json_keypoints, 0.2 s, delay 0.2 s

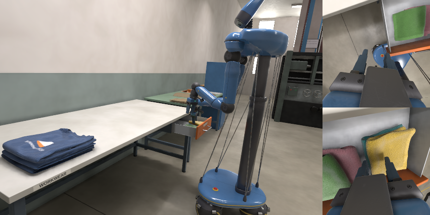R 439 -196 732, 0 -33 -95, 1 -95 33, 46. L 382 136 896, 14 0 -99, -41 -91 -6, 46. Base. Camera -183 1731 1266, 46 -86 -20, -87 -48 7
{"right": {"points": [438.7, -156.9, 845.6, 438.5, -164.7, 721.4, 439.2, -227.0, 742.8]}, "left": {"points": [365.2, 136.7, 1015.2, 368.5, 106.3, 894.6, 395.8, 166.5, 898.3]}, "base": [0.0, 0.0, 0.000]}

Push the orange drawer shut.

{"right": {"points": [438.2, -154.5, 866.6, 438.2, -159.8, 742.3, 437.9, -222.6, 762.5]}, "left": {"points": [365.4, 136.6, 1015.3, 368.6, 106.1, 894.7, 396.0, 166.3, 898.4]}, "base": [-0.1, 0.0, 0.000]}
